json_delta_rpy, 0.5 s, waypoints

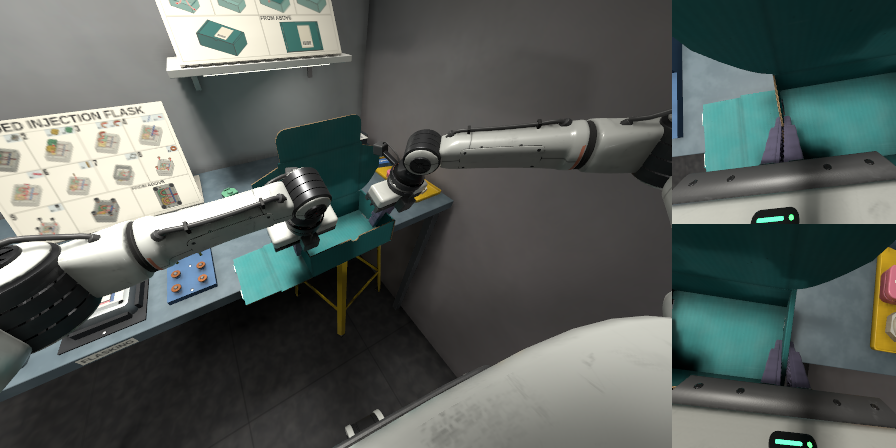R 526 -308 828, 36 3 -93, 12 -99 1, 8. L 513 -84 819, 40 3 -92, 11 -99 1, 3. Base. Head -22 44. Camera 143 -30 1253, 67 -27 -69, -38 -93 0

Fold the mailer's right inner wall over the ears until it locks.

{"right": {"position": {"x": 1.0, "y": -3.6, "z": -10.9}, "rotation": {"roll": 0.8, "pitch": 0.2, "yaw": 0.0}, "grip": 0.00}, "left": {"position": {"x": -0.7, "y": 1.6, "z": -18.6}, "rotation": {"roll": 0.8, "pitch": 1.3, "yaw": -0.1}, "grip": 0.01}, "base": {"forward": 0.1, "left": -0.1, "turn_left": 0.0}}
